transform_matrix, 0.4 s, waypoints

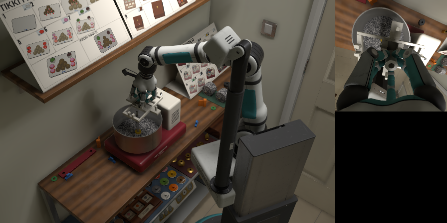R 435 337 1165, 17 9 -98, -11 -99 -10, 22, tips 0 -18 146, 16 -5 146, 11 16 147, -12 16 146, -18 -6 146. Base. Camera -821 722 2286, 68 -28 -68, -37 -93 0
matrix: 0.980 -0.108 0.167 0.435 -0.124 -0.989 0.085 0.337 0.156 -0.104 -0.982 1.165; gripper: 0.022; thumb: 0.000 -0.018 0.146; index: 0.016 -0.005 0.146; middle: 0.011 0.016 0.147; ring: -0.012 0.016 0.146; little: -0.018 -0.006 0.146
base: 0.000 0.000 0.000

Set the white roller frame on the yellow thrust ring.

matrix: 0.963 -0.208 0.172 0.426 -0.223 -0.972 0.073 0.371 0.152 -0.108 -0.982 1.163; gripper: 0.008; thumb: 0.000 -0.004 0.138; index: 0.000 -0.001 0.136; middle: -0.001 -0.001 0.135; ring: 0.000 -0.001 0.134; little: 0.000 0.001 0.135
